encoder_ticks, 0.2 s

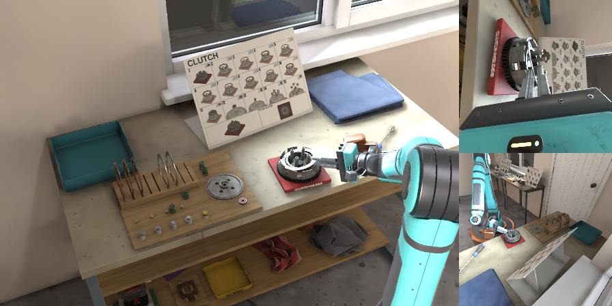R joints 53 -2 135 91 68 -41, 537 -294 74, 91 33 -26, 24 9 97, 8. Camera -161 671 1103, 57 -50 -65, -68 -73 -2
2655,2026,3587,3078,2819,1578,8

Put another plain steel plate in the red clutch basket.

2667,2018,3588,3066,2827,1586,9
